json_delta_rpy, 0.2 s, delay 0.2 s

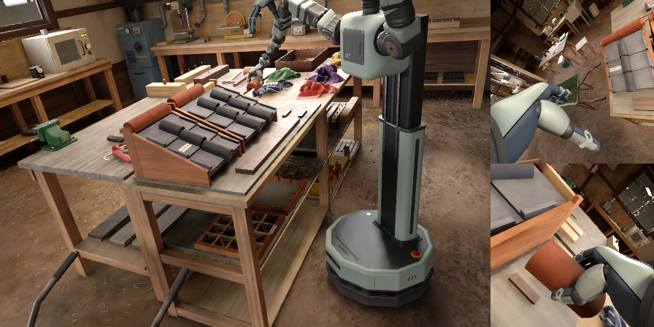R 339 -639 975, 12 6 -99, 77 -63 6, 49, tips 13 7 105, 18 68 105, 3 68 105, -11 68 102. L 519 118 1357, 0 0 -100, -100 0 0, 81, tips 13 10 103, 18 -89 104, 3 -89 105, -11 -90 102. Base. Camera 957 1302 1516, -22 -87 -44, -94 31 -14

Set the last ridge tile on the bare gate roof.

{"right": {"position": {"x": 41.8, "y": -0.7, "z": 23.3}, "grip": 0.42}}
